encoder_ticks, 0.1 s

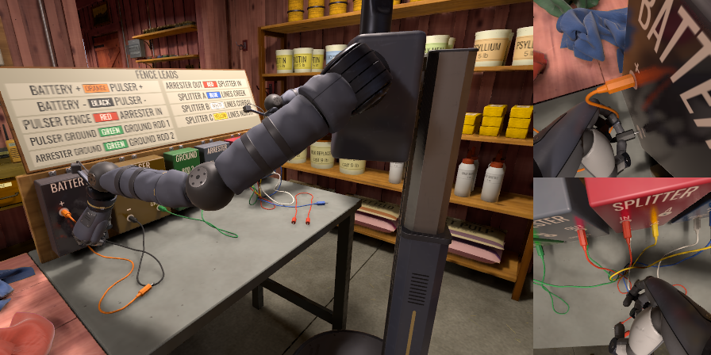R joints 80 70 -94 117 -79 63 -72, 407 -189 194, -27 83 -48, 29 -41 -87, 16, tips 17 25 106, 17 69 108, 7 43 74, -10 41 66, -22 39 59. L joints 49 24 -35 51 -144 66 -85, 719 290 60, 28 -58 -76, -29 -81 51, 1, tips 15 -35 106, 18 -57 109, 7 -45 62, -10 -43 55, -22 -42 51. Torso joints 783. Base. Camera 15 823 471, 34 -89 -31, -94 -35 -2
2955,2844,974,3382,1145,2768,1229,16,17,25,106,17,69,108,7,43,74,-10,41,66,-22,39,59,2606,2324,1654,2625,404,2796,1080,1,15,-35,106,18,-57,109,7,-45,62,-10,-43,55,-22,-42,51,783,0,0,2048

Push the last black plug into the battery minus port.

2954,2843,974,3379,1146,2768,1226,17,17,25,106,17,70,108,7,43,74,-10,41,66,-21,39,59,2636,2308,1610,2596,391,2804,1161,0,20,-56,93,23,-36,94,7,-45,62,-10,-43,55,-22,-41,51,783,0,0,2048
